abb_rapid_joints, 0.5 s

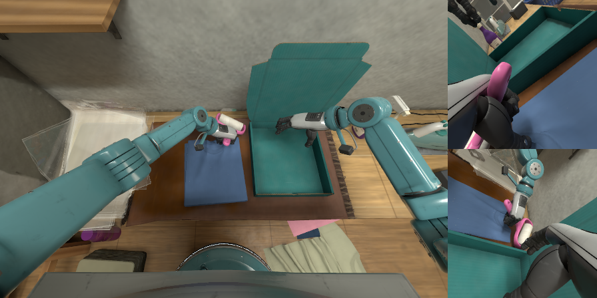R joints 41 38 -19 101 64 -71 -41, 573 -234 200, 0 1 -100, 50 87 1, 90, tips 15 -6 124, 21 99 125, 4 99 125. L joints 71 -1 -61 33 81 -46 -71, 615 -12 58, -1 -1 -100, -16 99 -1, 3, tips 1 -23 124, 22 -42 62, 5 -39 65. Torso joints 13. Base. Head 0 65. Camera 285 0 725, 42 0 -91, 0 -100 0
T_ROB_R: MoveAbsJ [41.1,37.8,-18.7,100.7,64.1,-70.7,-40.7], vmax, fine, tool0;
T_ROB_R: g_MoveTo 89.8;
T_ROB_R: Set_thumb [15.1,-5.7,124.2];
T_ROB_R: Set_index [21.1,98.9,125.3];
T_ROB_R: Set_middle [4.1,99.2,125.3];
T_ROB_L: MoveAbsJ [70.8,-0.8,-60.7,33.1,80.8,-45.9,-71.3], vmax, fine, tool0;
T_ROB_L: g_MoveTo 2.6;
T_ROB_L: Set_thumb [0.6,-22.9,123.7];
T_ROB_L: Set_index [21.8,-42.3,62.4];
T_ROB_L: Set_middle [5.4,-38.7,65.1];
Set_torso [13.0];
Set_base [0.0,0.0,0.0];
Set_head [0.1,65.1];

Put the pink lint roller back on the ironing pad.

T_ROB_R: g_MoveTo 89.9;
T_ROB_R: Set_thumb [15.3,-5.2,124.7];
T_ROB_R: Set_index [21.1,99.0,125.3];
T_ROB_R: Set_middle [4.1,99.0,125.3];
T_ROB_L: MoveAbsJ [66.6,6.5,-59.7,51.9,77.5,-45.5,-45.5], vmax, fine, tool0;
T_ROB_L: g_MoveTo 4.3;
T_ROB_L: Set_thumb [0.7,-23.0,123.7];
T_ROB_L: Set_index [18.5,-42.2,65.6];
T_ROB_L: Set_middle [5.4,-42.7,62.2];
Set_base [0.1,0.2,0.0];
Set_head [0.3,65.1];
